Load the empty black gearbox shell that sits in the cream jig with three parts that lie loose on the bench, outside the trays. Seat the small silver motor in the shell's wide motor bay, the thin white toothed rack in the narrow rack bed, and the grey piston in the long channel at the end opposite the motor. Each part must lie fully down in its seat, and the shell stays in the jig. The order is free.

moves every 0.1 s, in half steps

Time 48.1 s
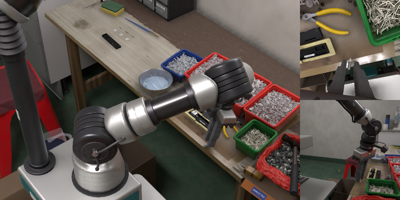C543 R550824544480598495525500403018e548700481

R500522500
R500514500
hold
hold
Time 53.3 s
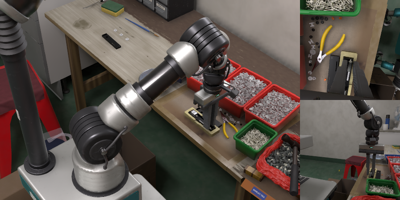C543 R551821563500600500422500437015e534687504

hold
R500498500500500500485
hold
hold
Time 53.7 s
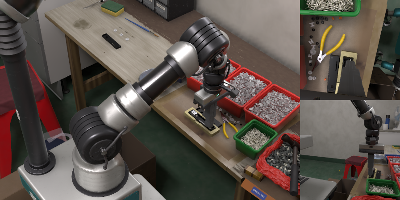C543 R551821563500600500422500437000e534687504

hold
R500502500
R500508500
R500514500
R500520500
R500524500
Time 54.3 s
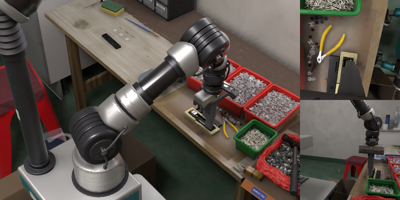C543 R551823563500600500422500437000e534688505

R500524500
R498528501
R498530501
R498532501
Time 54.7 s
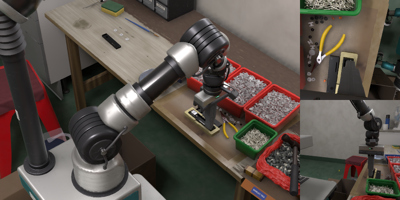C543 R551823563500600500423500437000e534688505

hold
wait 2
R497512499
R497494499
R497480499
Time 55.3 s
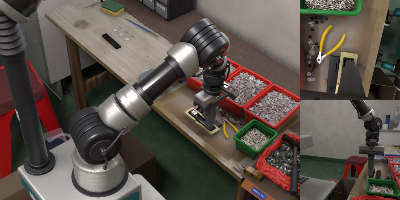C543 R551823563500600500423500437000e534688505

R497466499500500500540
R500440500500500500540
R502420499500500500540
R500410500500500500537
